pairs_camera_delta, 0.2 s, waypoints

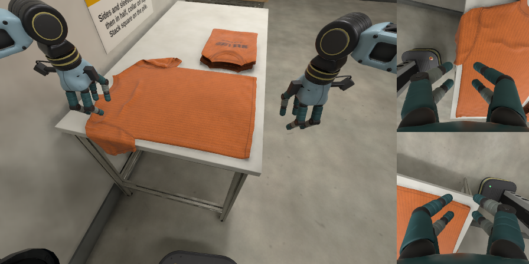R 264 -39 506, 0 62 79, 7 78 -62, 35, tips 19 -26 131, 19 26 131, -19 25 131, -19 -26 131. L -285 -80 512, 1 55 83, 10 -83 55, 35, tips 19 26 131, 19 -26 131, -19 -26 131, -19 26 131. Base. Head 6 52. Camera 1334, 0 -62 -78

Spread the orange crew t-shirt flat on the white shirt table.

R: position x=+2 y=+0 z=+1 rotation rx=-0.1 ry=+0.4 rz=+0.6 grip=+1 thumb thumb_x=+0 thumb_y=+0 thumb_z=+0 index index_x=+0 index_y=+0 index_z=+0 middle middle_x=+0 middle_y=+0 middle_z=+0 ring ring_x=+0 ring_y=+0 ring_z=+0 | L: position x=+2 y=+0 z=+0 rotation rx=-0.3 ry=-0.2 rz=+0.0 grip=-1 thumb thumb_x=+0 thumb_y=+1 thumb_z=+0 index index_x=+0 index_y=+0 index_z=+0 middle middle_x=+0 middle_y=-1 middle_z=+0 ring ring_x=+0 ring_y=+1 ring_z=+0 | base forward=+8 left=+43 turn_left=-3.6 | head pan=+0.0 tilt=-0.2
